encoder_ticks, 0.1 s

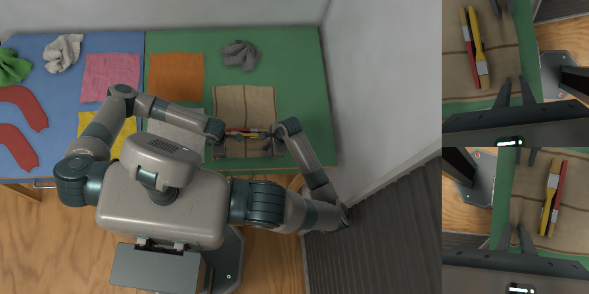R joints 5 40 -24 115 50 -94 -63, 418 -283 835, -3 21 -98, 99 14 0, 22. L joints 56 7 -102 103 50 -77 20, 391 -105 835, 2 -14 -99, -99 -13 0, 23. Torso joints 876. Base. Camera -131 -153 2357, 34 4 -94, 13 -99 1
2110,2503,1778,3353,2616,978,1331,22,2686,2132,892,3223,2621,1175,2271,23,876,0,0,2048

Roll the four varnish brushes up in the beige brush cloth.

2114,2500,1776,3347,2615,979,1328,17,2687,2133,894,3221,2624,1176,2268,19,876,0,0,2048
